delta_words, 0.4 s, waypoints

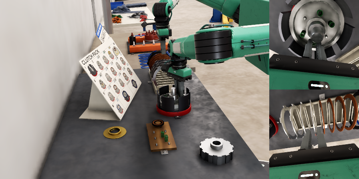R 119 403 1437, 1 100 -1, -4 1 100, 16. L 162 523 1166, 1 100 0, -55 1 83, 11. Camera 1450, -3 39 92, 100 7 0

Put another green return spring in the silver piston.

R right 0 ccw 1 L down 1 tipaway 0 open 11
